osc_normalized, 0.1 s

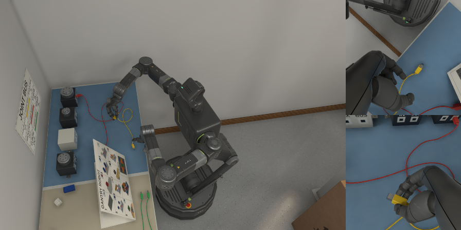R 417 -340 114, -2 46 -89, 58 -72 -38, 11, tips 15 32 124, 24 59 125, 7 58 125, -10 43 56, -22 42 51. L 358 -87 137, 57 -54 -61, 71 -5 71, 18, tips 15 -23 125, 15 -70 126, 7 -44 74, -10 -40 66, -21 -39 60. Base. Camera 606 848 1652, -28 -54 -79, -90 43 3

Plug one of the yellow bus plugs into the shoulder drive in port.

[0.014, -0.109, 0.001, -0.036, -0.032, -0.099, 1.00, 0.000, 0.000, 0.000, 0.000, 0.000, 0.000, 0.000, 0.000, 0.000, 0.000, 0.000, 0.000, 0.000, 0.000, 0.000, -0.007, 0.007, 0.007, 0.000, 0.000, 0.000, 0.62, 0.000, 0.000, 0.000, 0.000, 0.000, 0.000, 0.000, 0.000, 0.000, 0.000, 0.000, 0.000, 0.000, 0.000, 0.000, 0.000, 0.000, 0.000]
